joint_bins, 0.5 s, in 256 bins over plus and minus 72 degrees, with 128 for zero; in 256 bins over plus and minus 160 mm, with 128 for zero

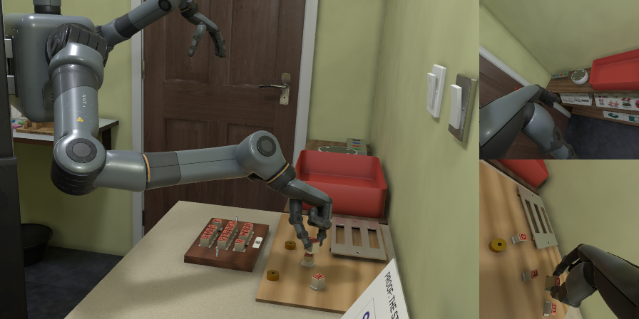R joints -23 46 14 107 17 -56 16, 421 -619 82, -6 -38 -92, 95 -29 6, 5, tips 16 31 123, 25 61 125, 6 44 63, -14 42 56. L joints 67 59 -37 116 62 -98 60, 588 147 414, 0 0 -100, -100 0 0, 96, tips 17 13 122, 29 -106 123, 6 -107 125, -18 -107 121. Torso joints 670. Camera -250 -1318 506, 54 80 -26, 83 -55 5

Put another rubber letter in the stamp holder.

134 99 103 149 67 66 181 0 129 128 128 128 128 128 128 129 128 128 129 128 128 128 128 128 128 128 128 255 128 128 128 128 128 128 128 128 128 128 128 128 128
